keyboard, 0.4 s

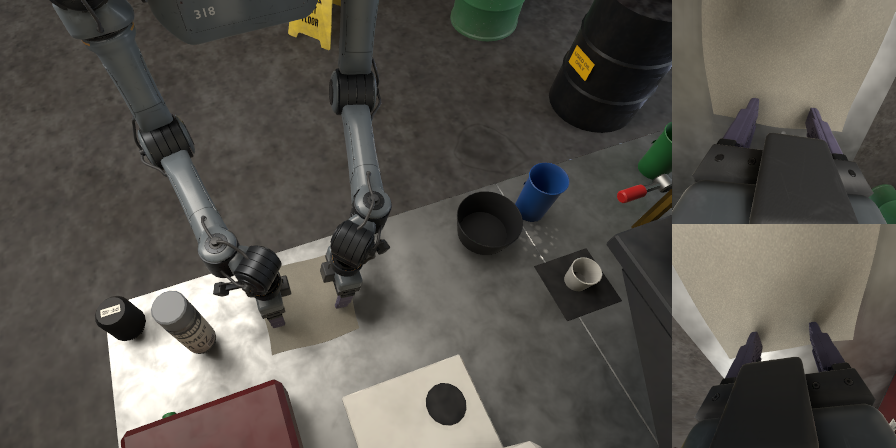R -167 997 351, 0 100 0, 29 0 -96, 68. L -27 996 393, -17 98 -5, -28 0 96, 68. Base. Camera 1016, -3 87 49, 100 3 0

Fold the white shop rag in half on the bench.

R> a1 f8 e1 L> f7 s1
